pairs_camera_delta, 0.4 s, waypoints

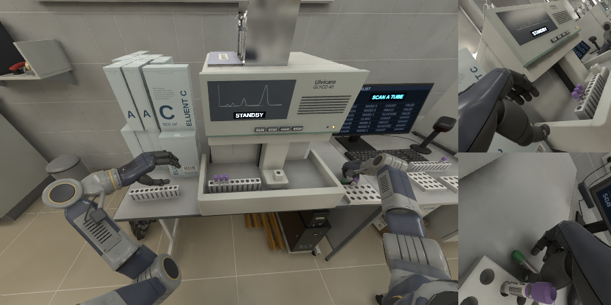R 577 129 758, 25 74 62, -8 -62 78, 15, tips 15 26 124, 16 69 125, 6 43 73, -10 40 65, -21 39 58. L -186 66 506, 56 26 78, -55 83 12, 49, tips 15 -15 124, 21 -79 125, 4 -79 125, -12 -79 122, -28 -81 109. Camera 574, 0 -78 -63

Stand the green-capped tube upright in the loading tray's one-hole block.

R: position x=+0 y=+1 z=+1 grip=-11 thumb thumb_x=+1 thumb_y=+8 thumb_z=-1 index index_x=+1 index_y=-8 index_z=-1 middle middle_x=+0 middle_y=+0 middle_z=-4 ring ring_x=+0 ring_y=+0 ring_z=-4 little little_x=+1 little_y=+0 little_z=-3 | L: position x=+0 y=+0 z=+0 grip=-1 thumb thumb_x=+0 thumb_y=+0 thumb_z=+0 index index_x=+0 index_y=+0 index_z=+0 middle middle_x=+0 middle_y=+1 middle_z=+0 ring ring_x=+0 ring_y=+0 ring_z=+0 little little_x=+0 little_y=+0 little_z=+0
